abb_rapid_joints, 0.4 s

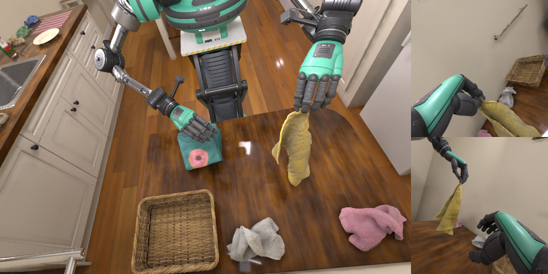R joints 14 53 -40 116 53 -10 13, 453 -58 1008, 31 62 -72, 71 35 61, 55, tips 15 12 125, 21 82 125, 4 82 125, -13 82 122, -28 84 109. L joints 31 35 -9 114 53 -73 -5, 540 188 1162, 34 -17 -93, -78 51 -38, 0, tips 13 -51 120, 21 -54 126, 4 -56 126, -13 -49 122, -28 -50 110. Torso joints 371. Base. Camera 853 16 1556, -56 -13 -82, 7 98 -20
T_ROB_R: MoveAbsJ [13.9,52.6,-40.4,116.5,53.2,-10.0,13.3], vmax, fine, tool0;
T_ROB_R: g_MoveTo 55.3;
T_ROB_R: Set_thumb [15.0,11.6,124.6];
T_ROB_R: Set_index [21.1,81.6,125.2];
T_ROB_R: Set_middle [4.1,82.1,125.3];
T_ROB_R: Set_ring [-12.9,82.4,121.5];
T_ROB_R: Set_little [-27.5,84.1,109.3];
T_ROB_L: MoveAbsJ [31.0,35.0,-8.6,113.6,52.8,-72.6,-5.3], vmax, fine, tool0;
T_ROB_L: g_MoveTo 0.0;
T_ROB_L: Set_thumb [13.3,-50.8,120.0];
T_ROB_L: Set_index [21.1,-54.3,125.6];
T_ROB_L: Set_middle [4.2,-55.6,125.9];
T_ROB_L: Set_ring [-12.7,-49.1,121.9];
T_ROB_L: Set_little [-27.8,-50.2,109.6];
Set_torso [371.2];
Set_base [0.0,0.0,0.0];

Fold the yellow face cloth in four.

T_ROB_R: MoveAbsJ [11.5,51.2,-39.0,114.6,57.1,-8.9,17.8], vmax, fine, tool0;
T_ROB_R: g_MoveTo 52.8;
T_ROB_R: Set_thumb [15.0,13.6,124.1];
T_ROB_R: Set_index [20.7,80.1,125.2];
T_ROB_R: Set_middle [4.1,81.9,125.3];
T_ROB_R: Set_ring [-12.9,81.8,121.5];
T_ROB_R: Set_little [-27.5,83.6,109.3];
T_ROB_L: MoveAbsJ [33.9,36.3,-8.2,108.2,67.3,-75.9,-19.5], vmax, fine, tool0;
T_ROB_L: Set_thumb [19.3,-73.4,106.7];
T_ROB_L: Set_index [19.2,-35.1,116.4];
T_ROB_L: Set_middle [4.4,-44.3,120.3];
T_ROB_L: Set_ring [-12.6,-49.5,121.8];
T_ROB_L: Set_little [-27.8,-50.6,109.6];
